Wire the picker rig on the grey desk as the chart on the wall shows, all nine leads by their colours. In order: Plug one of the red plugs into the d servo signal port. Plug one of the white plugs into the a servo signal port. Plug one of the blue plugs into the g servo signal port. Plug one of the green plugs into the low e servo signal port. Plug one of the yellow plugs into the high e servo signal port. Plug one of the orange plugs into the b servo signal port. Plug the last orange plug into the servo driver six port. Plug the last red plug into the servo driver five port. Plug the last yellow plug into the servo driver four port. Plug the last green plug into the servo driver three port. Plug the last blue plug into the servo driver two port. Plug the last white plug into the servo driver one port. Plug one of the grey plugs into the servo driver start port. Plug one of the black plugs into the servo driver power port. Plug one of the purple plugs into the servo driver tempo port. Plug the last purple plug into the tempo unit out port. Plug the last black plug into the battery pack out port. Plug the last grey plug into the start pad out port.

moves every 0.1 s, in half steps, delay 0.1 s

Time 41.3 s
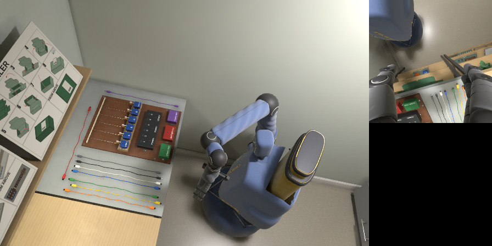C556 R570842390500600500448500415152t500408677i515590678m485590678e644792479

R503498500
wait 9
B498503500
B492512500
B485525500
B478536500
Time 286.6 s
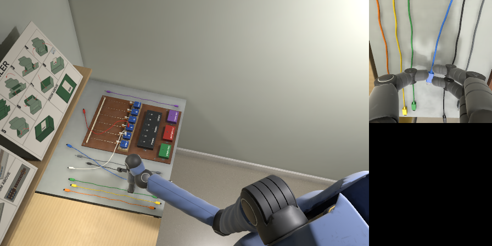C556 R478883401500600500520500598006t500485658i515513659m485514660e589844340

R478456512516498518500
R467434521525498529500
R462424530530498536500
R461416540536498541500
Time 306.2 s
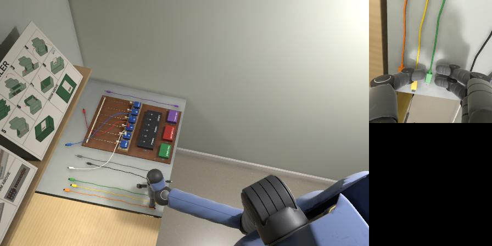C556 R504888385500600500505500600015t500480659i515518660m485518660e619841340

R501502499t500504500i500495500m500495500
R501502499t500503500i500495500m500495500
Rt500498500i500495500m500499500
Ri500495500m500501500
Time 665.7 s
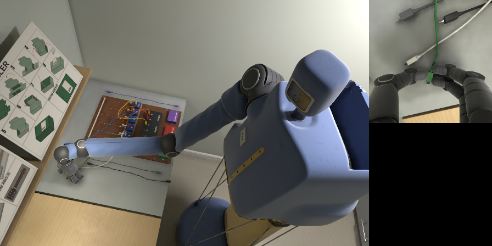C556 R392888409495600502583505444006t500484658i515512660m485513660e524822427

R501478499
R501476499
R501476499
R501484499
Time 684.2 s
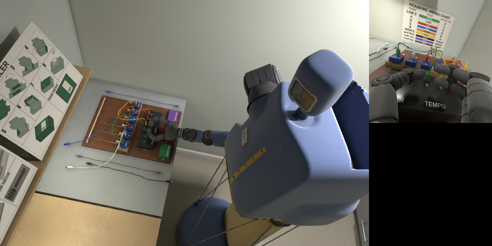C556 R492863481404513524519471594018t500479659i515520660m485520660e679822438

R485408486555496485500m500500501
R464422483555490485500
R454440485550488487500
R468466490532492492500
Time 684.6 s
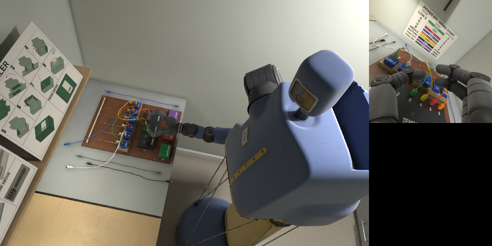C556 R486846478404515524509435576019t500478659i515520660m485520660e678823444

R488488495
hold
hold
R474484493522494493500e479508532
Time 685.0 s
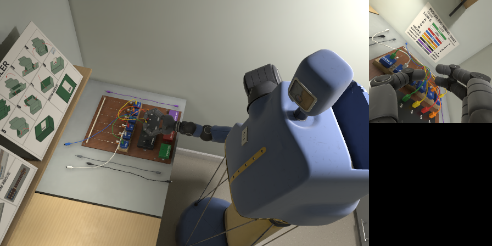C556 R485845477404515523507431572019t500478659i515520660m485520660e677823445

R447472487543488486500
R431470483553486481500
R430476482553486481500
R431480483553486481500
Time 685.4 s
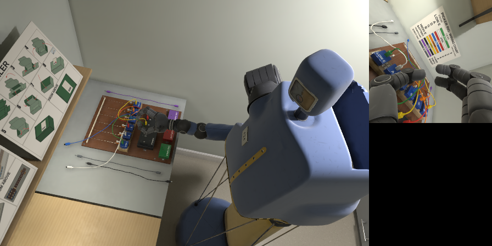C556 R474840475404518521494413548019t500478659i515520660m485520660e669827452

R434486483553486481500
R433490484554486479500
R431492483553486478500
R431494483551488477500
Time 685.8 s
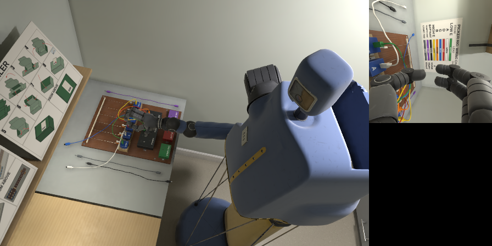C556 R457838472405525519476403505019t500478659i515520660m485520660e649834461

R431496483551486477500
R433498484551484477500
R433498484550484475500
R433502484548484474500
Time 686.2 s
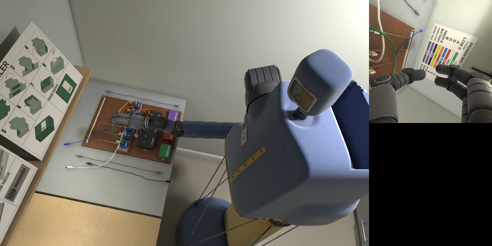C556 R442839469408533520462414466019t500478659i515520660m485520660e630838467

R431502483547484473500
R430504482546482471500
R430506482545480468500
R430510484544478467500
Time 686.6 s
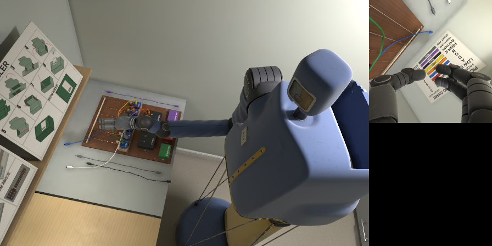C556 R427841466413544522453441434019t500478659i515520660m485520660e608839473

R430512482541476467500
R430514482540476466500
R429516483537474463500
R429518483534472460500
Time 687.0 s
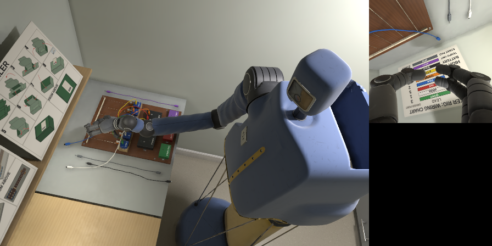C556 R412845463422558523456476413019t500478659i515520660m485520660e583835484

R429522483531470461500
R428526480527466459500
R430530482522464458500e402506415
R433536481518464457500e400506394
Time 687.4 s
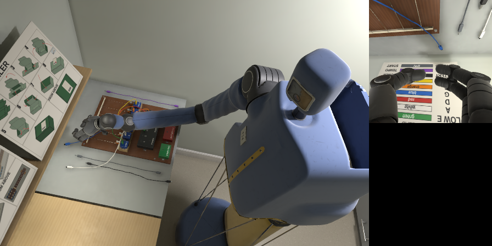C556 R396852460437574521476507403019t500478659i515520660m485520660e561831480

R434542483515466457500e392494390
R440548483511464456500e387482393
R447554487507464454500
R456560492500466453500
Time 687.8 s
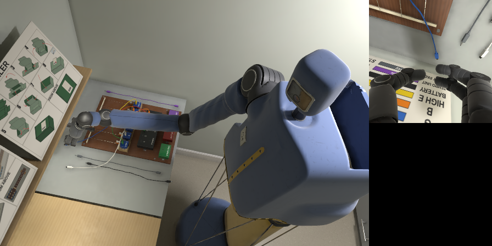C556 R383864457459590515506519402019t500478659i515520660m485520660e538828460

R464564494497468453500
R477560492494472456500
R487550496491478462500
R494538497492484468500
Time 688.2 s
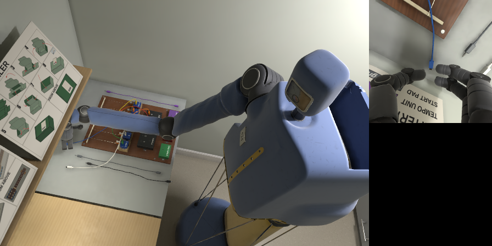C556 R378879456487599504531508405019t500478659i515520660m485520660e516815448

R499528499495488476500
R501516499497492486500
R503506500498496493500
hold
